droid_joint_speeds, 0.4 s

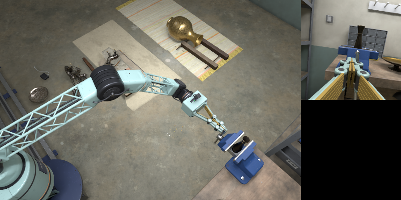R joints 16 68 65 80 -79 -46, 978 -609 967, -2 -100 0, -100 2 1, 0. Torso joints 35. Base. Camera 405 -697 2051, 33 38 -87, 74 -67 -1

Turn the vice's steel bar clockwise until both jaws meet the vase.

[0.04, -0.10, 0.46, -0.10, -0.04, 0.36, 1.00, 0.000, 0.000, 0.000, 0.000]
